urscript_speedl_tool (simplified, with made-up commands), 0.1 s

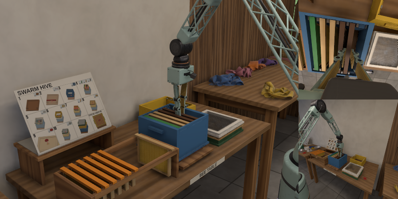R 153 660 1665, 0 100 0, 68 0 73, 19. Base. Camera 874, 0 34 94, 100 1 0

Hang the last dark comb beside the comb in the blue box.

speedl(in_tool([-0.002, 0.002, 0.008, 0.00, 0.00, 0.00]), a=5)
rq_move(213)
set_base([0.000, 0.000, 0.00])
